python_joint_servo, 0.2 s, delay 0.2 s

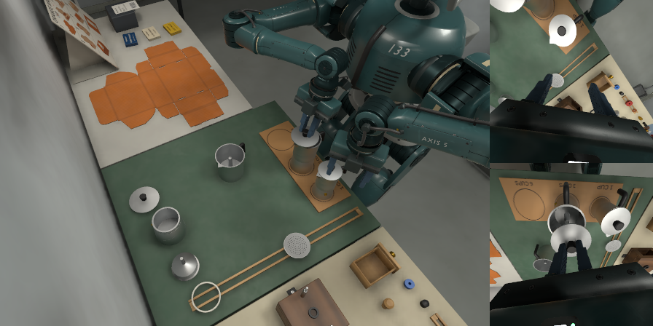R joints 87 14 -82 126 -100 99 -84, 302 11 982, 19 5 -98, -25 97 0, 18. L joints 135 52 -125 131 112 -75 102, 329 199 1021, 0 -1 -100, -56 83 0, 70. Torso joints 387. Base. Camera 750 447 1674, -28 -50 -82, -87 49 0
right.servo_j([1.510, 0.238, -1.435, 2.196, -1.746, 1.727, -1.470])
right.gripper.move(0.018)
left.servo_j([2.355, 0.911, -2.188, 2.289, 1.949, -1.312, 1.780])
left.gripper.move(0.070)
torso.move(0.387)
base.move(0.000, 0.000, 0.000)

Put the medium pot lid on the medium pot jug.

right.servo_j([1.496, 0.241, -1.479, 2.283, -1.832, 1.721, -1.389])
right.gripper.move(0.009)
left.servo_j([2.356, 0.911, -2.187, 2.289, 1.950, -1.313, 1.781])
